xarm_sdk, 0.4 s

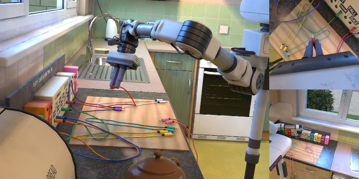R 716 -13 148, 24 40 -88, 86 -50 1, 10. Base. Camera 705 1407 456, -4 -97 -22, -100 3 7
arm.set_servo_cartesian([716.0, -12.7, 148.2, 179.3, -28.0, 60.0])
arm.set_gripper_position(81)
base.move(0.0, 0.0, 0.0)

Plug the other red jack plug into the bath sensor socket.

arm.set_servo_cartesian([726.7, 94.6, 143.5, 179.8, -28.5, 47.6])
arm.set_gripper_position(0)
base.move(-0.1, 0.0, 0.0)
